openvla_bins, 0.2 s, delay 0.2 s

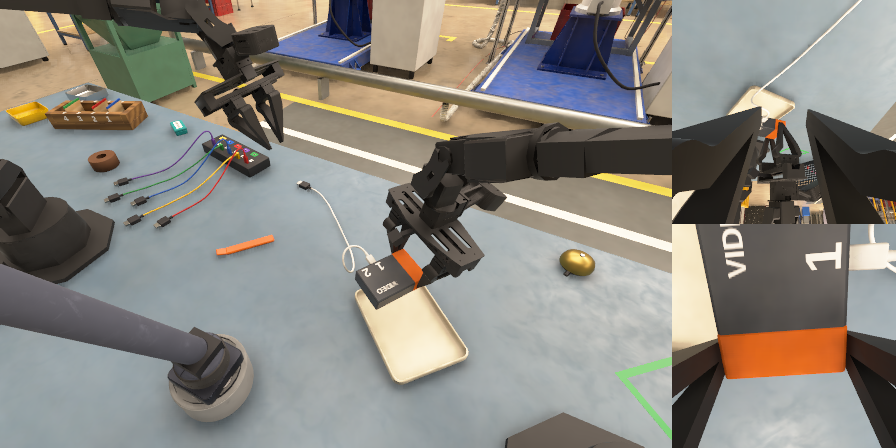R 115 65 501, -10 69 72, -48 -67 57, 60. L -104 -141 540, 49 81 32, 61 -58 54, 26. Camera 474, -2 -73 -69

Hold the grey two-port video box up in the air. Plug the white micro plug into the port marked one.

137 145 125 123 139 133 212 128 128 128 128 128 128 100
